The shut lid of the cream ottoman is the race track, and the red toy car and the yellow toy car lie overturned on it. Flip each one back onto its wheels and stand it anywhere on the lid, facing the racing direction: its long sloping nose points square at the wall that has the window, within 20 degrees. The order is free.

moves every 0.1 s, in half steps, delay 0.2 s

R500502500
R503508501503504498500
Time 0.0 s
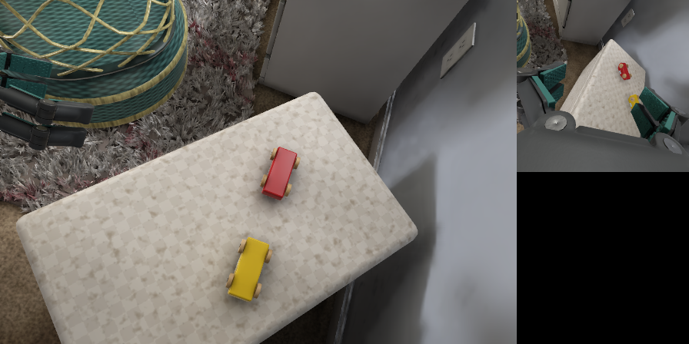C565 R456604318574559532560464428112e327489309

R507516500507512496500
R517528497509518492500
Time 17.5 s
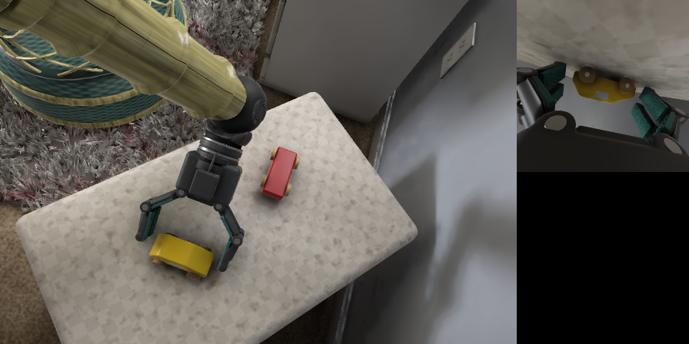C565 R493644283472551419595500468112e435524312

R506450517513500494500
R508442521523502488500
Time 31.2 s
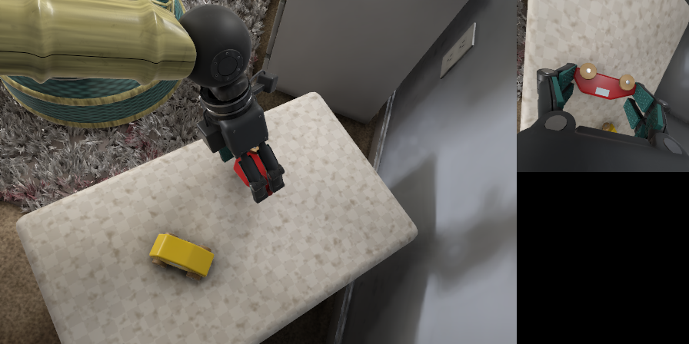C565 R517635314528593477552465422089e393541297

R495500496476492529500
R493502497478492528500
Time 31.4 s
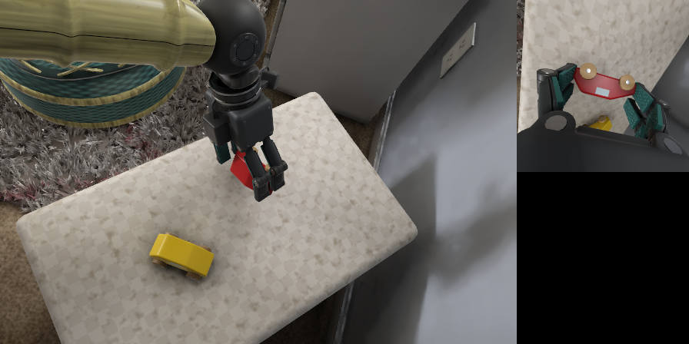C565 R516634313519593469559464428089e400537298

R495502496479492530500
R493508497479492530500
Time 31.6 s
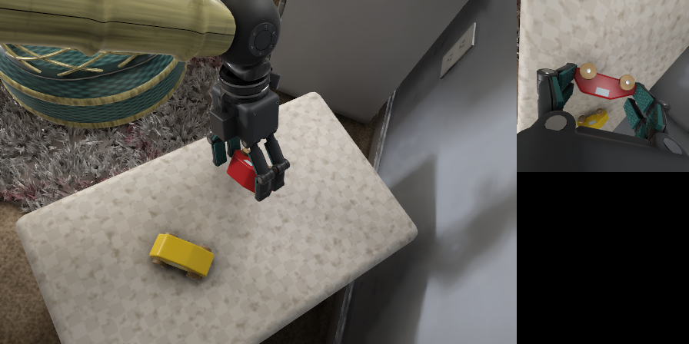C565 R515634313509591459566464434089e407534300

R495508496480492532500
R496510498480492532500
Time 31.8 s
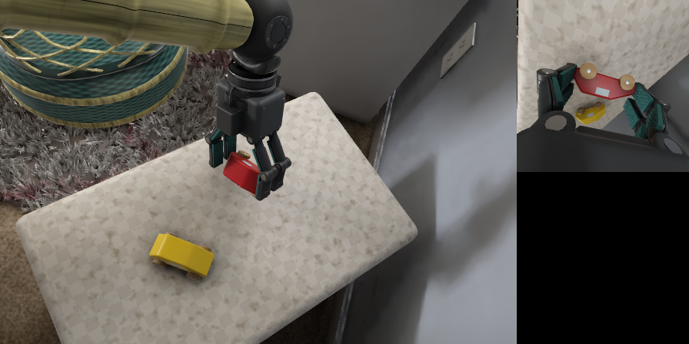C565 R514634312500588452572467439089e414531302

R496512498481490531500
R496514498481490531500e554488525
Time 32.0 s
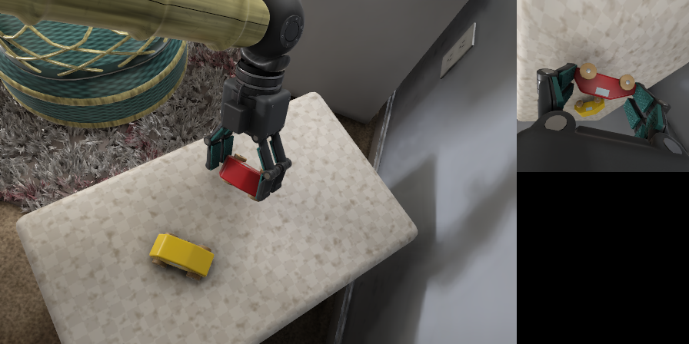C565 R514635311493585447577471443089e422530305

R496514498481490531500
R497516499479488530500
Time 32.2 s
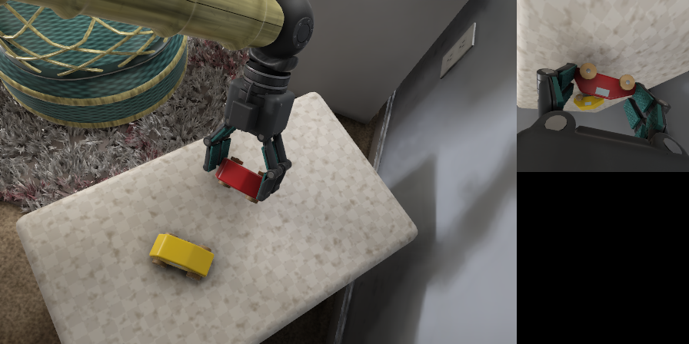C565 R513636311486580441582476448089e428529308

R497518499479488530500
R497518499480488529500
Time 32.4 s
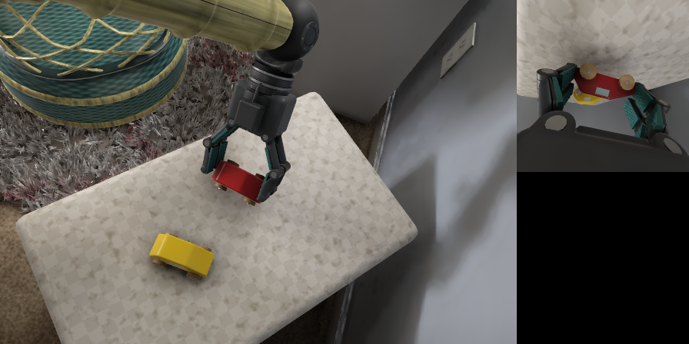C565 R513637311479573435586482453089e435530311

R498518501483488525500
R500518500483488522500
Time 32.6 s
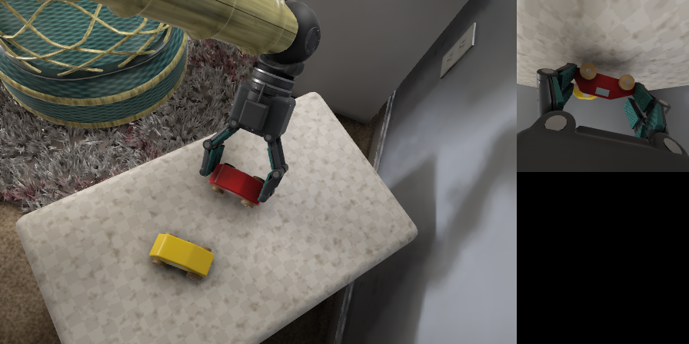C565 R512640310474563427591490460089e441530315

R500516500487490517500
R500514500491494513500
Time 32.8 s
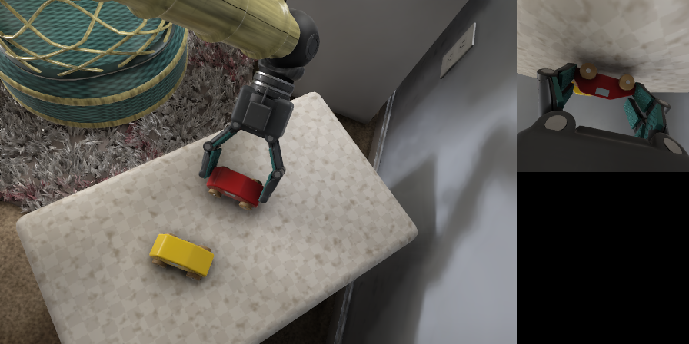C565 R512641310473558423593495463089e446531319

R500512500494496506500
R500512500
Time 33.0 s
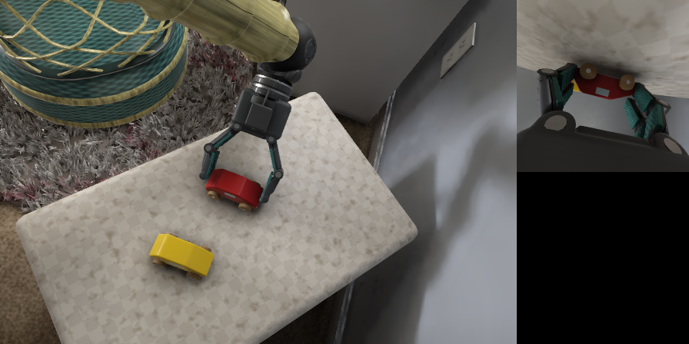C565 R512642310472552419594499467089e449532321

hold
hold
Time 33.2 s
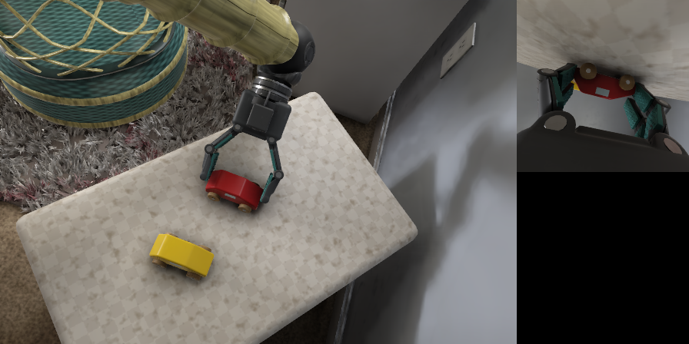C565 R513643310472550418595500468089e450533321

R498512501502500499523
hold
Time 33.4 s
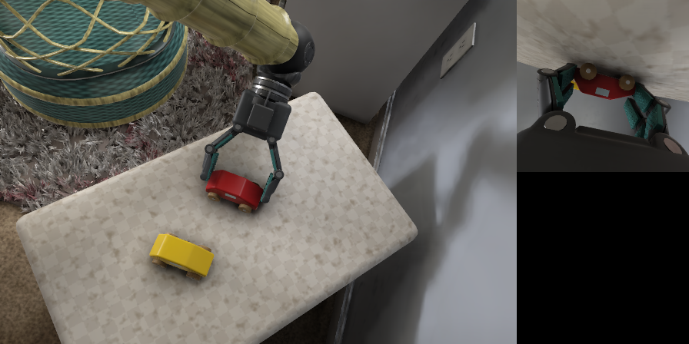C565 R513643310472550418595501468089e450533321

hold
R502500499499500498500
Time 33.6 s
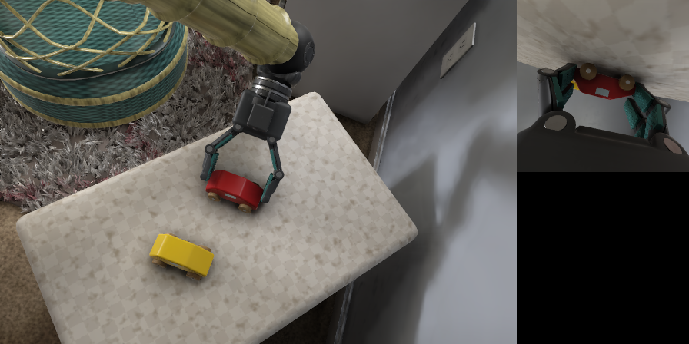C565 R512644310472551419595501468098e450533321

R501496502
R503482508503500498500
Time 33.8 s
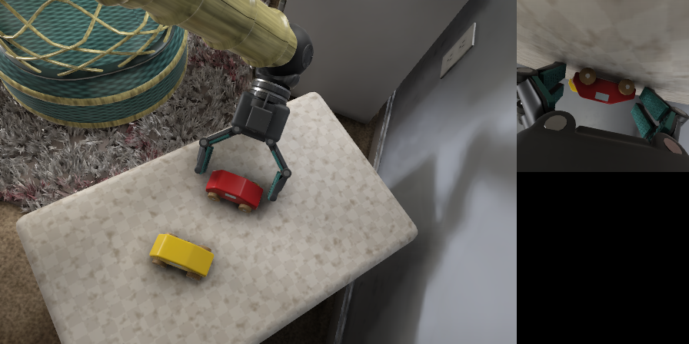C565 R512644310472551418595501468112e450533321

R504462514508500497500
R507446519516500495500e466446476
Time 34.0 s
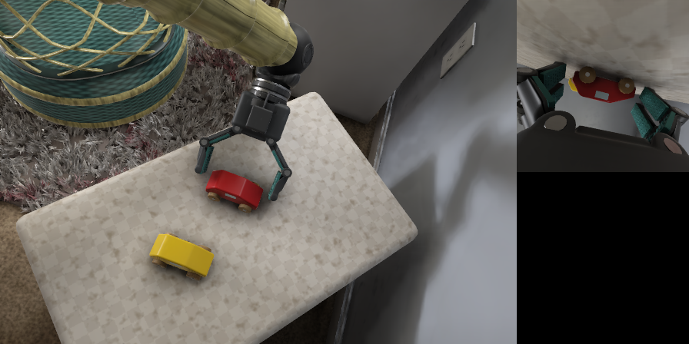C565 R512643311472551419595500468112e449532321

R509436522523500492500
R508428528527502490500
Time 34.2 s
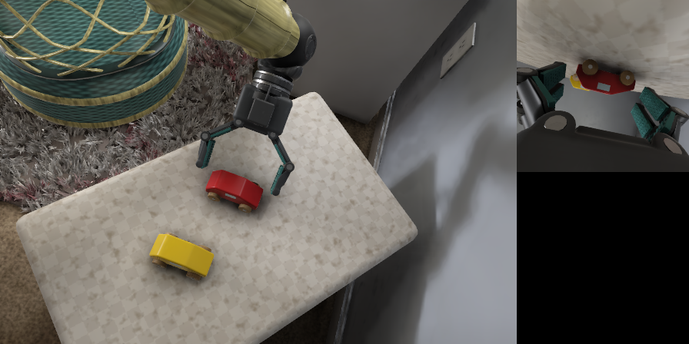C565 R513638313473554421595500468112e446527319

R509422530527502490500
R511426529525500491500
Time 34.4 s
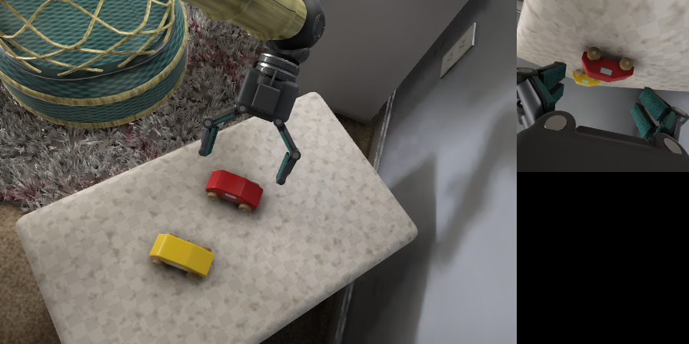C565 R514630315475563426595500468112e441521316

R509434525522500493500
R507450519516500495500
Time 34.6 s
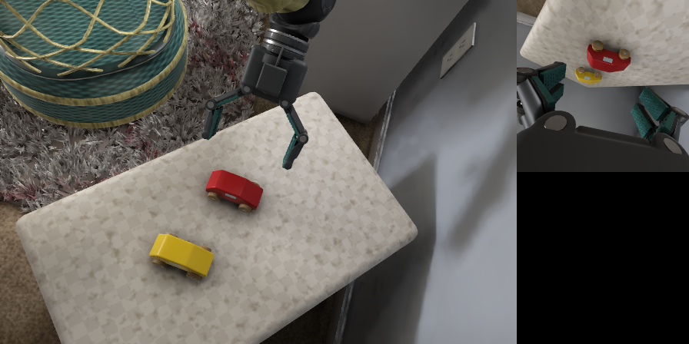C565 R515621319477571433595500468112e436516313

R505466511512500497500
R502484506
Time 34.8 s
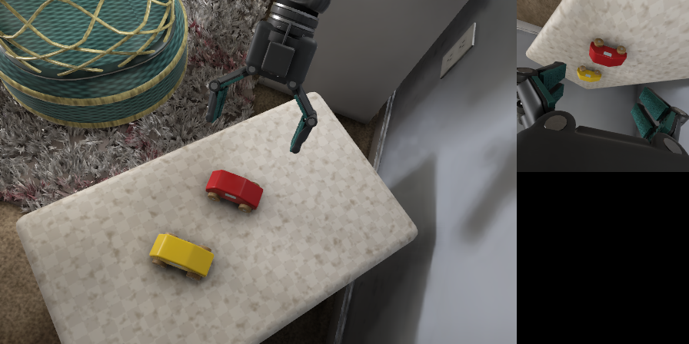C565 R516614321479576438595500468112e433512312

R501496502
Re493496497
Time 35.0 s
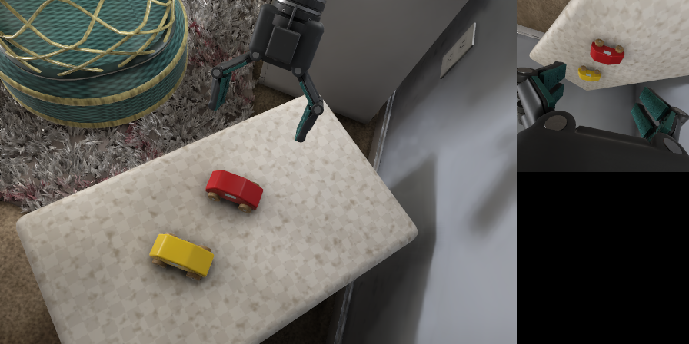C565 R517611322480579441595500468112e432511312

hold
hold
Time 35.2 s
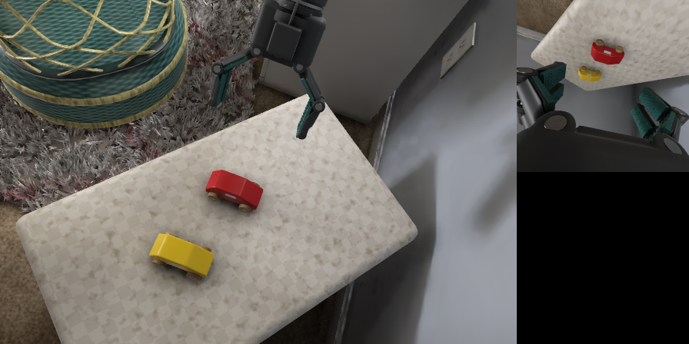C565 R517611323480579442595500468112e432511311

hold
hold
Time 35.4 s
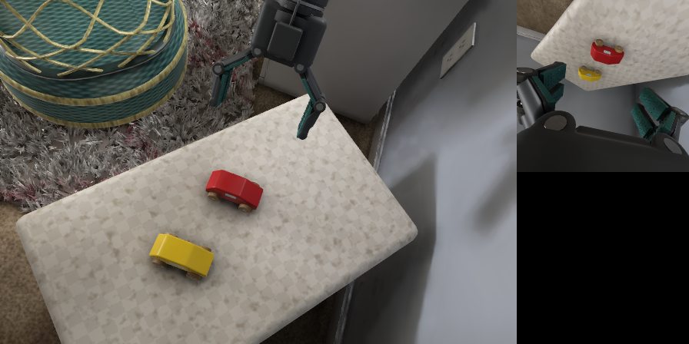C565 R517611322480579442595500468112e432512311

hold
hold
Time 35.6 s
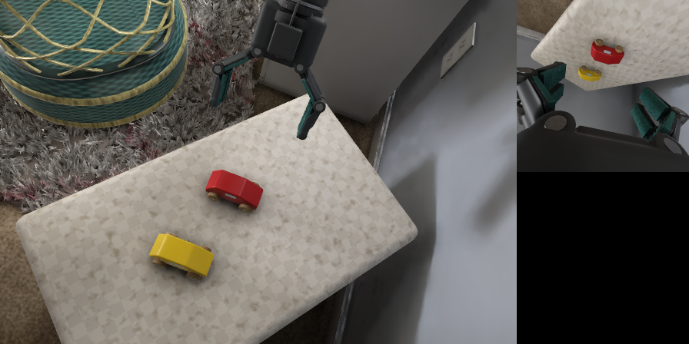C565 R517611323480579442595500468112e432512311

hold
hold
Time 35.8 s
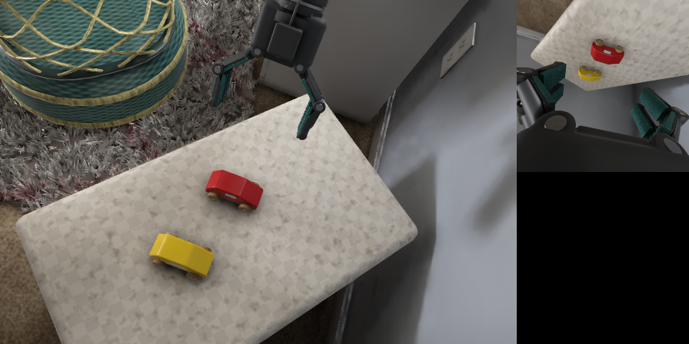C565 R517611322480579442595500468112e432512311

hold
hold
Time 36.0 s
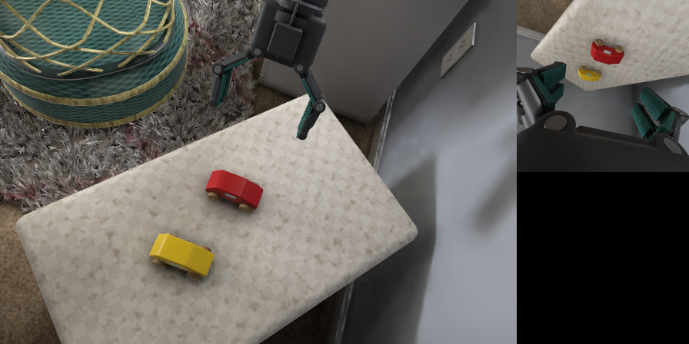C565 R517611322480579442595500468112e432512311

hold
hold
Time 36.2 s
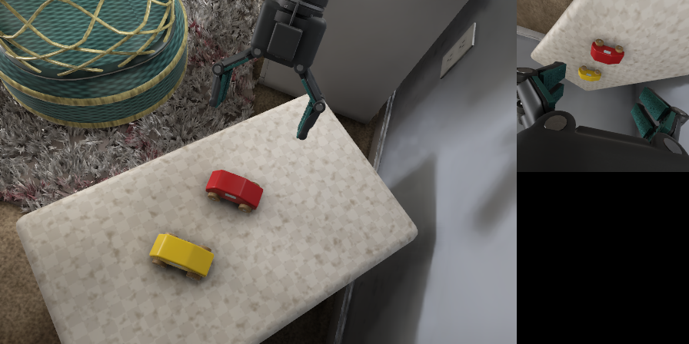C565 R517611322480579442595500468112e432512311

done
